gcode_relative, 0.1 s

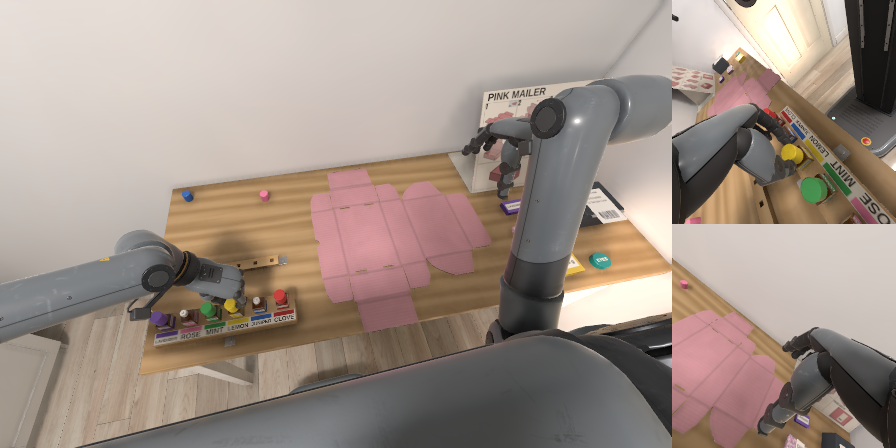R 436 -382 321, 0 0 -100, 100 0 0, 96, tips 17 -13 122, 29 106 123, 6 107 125, -18 107 121. L 372 172 91, 3 10 -99, 17 98 10, 9, tips 16 -29 123, 25 -64 125, 6 -45 64, -13 -42 57. Base. Camera 119 -16 712, 54 -12 -83, -21 -98 0

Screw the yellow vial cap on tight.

T2 G91 G1 X-1.0 Y-1.1 Z-0.8 A-0.5 B0.2 C-11.6 S0.0
